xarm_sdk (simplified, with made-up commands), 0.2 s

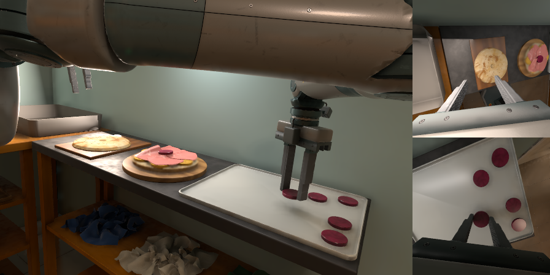R 464 -575 52, 0 0 -100, -68 -74 0, 46. L 684 290 225, -6 -26 -96, -21 -94 27, 80. Base. Camera -198 -564 307, 92 32 -22, 34 -94 8
right.set_servo_cartesian([464.1, -575.2, 52.1, 179.9, 0.2, -42.6])
right.set_gripper_position(306)
left.set_servo_cartesian([684.1, 290.5, 225.4, 164.4, -0.1, -12.5])
left.set_gripper_position(531)
base.move(0.0, 0.0, 0.0)

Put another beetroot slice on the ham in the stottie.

right.set_servo_cartesian([475.5, -510.7, 62.8, 179.9, 0.2, -41.6])
right.set_gripper_position(302)
left.set_servo_cartesian([684.0, 291.0, 224.8, 164.3, -0.1, -12.5])
base.move(-0.1, 0.1, 0.0)
